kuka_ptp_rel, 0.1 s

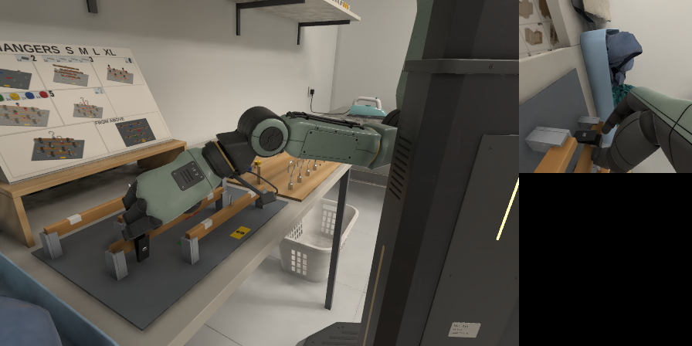R joints -115 0 102 -7 -42 -50, -127 544 82, 30 67 -68, -88 47 8, 16, tips 21 31 149, 20 80 150, 8 53 79, -13 50 70. Torso joints 683. Base. Camera -544 335 346, 93 3 -36, 3 -100 2

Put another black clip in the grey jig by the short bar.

PTP_REL {A1 0.21, A2 0.30, A3 1.52, A4 0.94, A5 -1.82, A6 -1.17}
GRIP(21.2)
SET_thumb({thumb_x -0.6, thumb_y -1.2, thumb_z 0.2})
SET_middle({middle_x 0.0, middle_y -0.1, middle_z 1.2})
SET_ring({ring_x 0.0, ring_y 0.7, ring_z 1.5})
